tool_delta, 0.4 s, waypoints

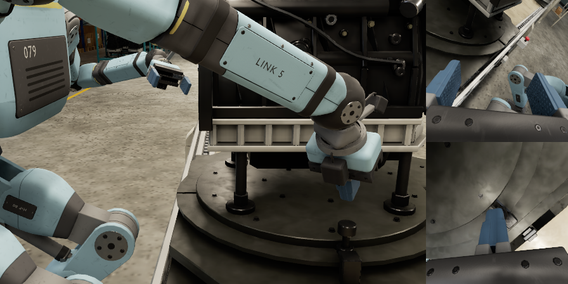R 215 256 623, 31 87 38, 80 -1 -60, 0. L -125 185 1262, 35 31 -88, -85 -29 -44, 94. Camera 1045, 0 28 96, 100 1 0

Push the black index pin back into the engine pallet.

R490501545502491500501 L500500500
